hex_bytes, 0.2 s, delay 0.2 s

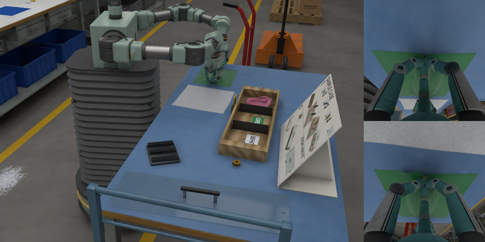R 178 815 1881, 5 98 18, -73 -9 68, 3, tips 0 -9 147, 8 6 147, -8 5 148. L 226 814 2076, -4 98 -19, 96 9 27, 1, tips 0 11 148, 7 -5 148, -5 -4 149. Base. Camera 831, 1 49 87, 100 -1 0

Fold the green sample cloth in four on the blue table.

7DE80675C800800800CFF80090A7366C47506BE93A7486BC7E47EE754800800800BF78007367597298886F68DB88A6DF800800800
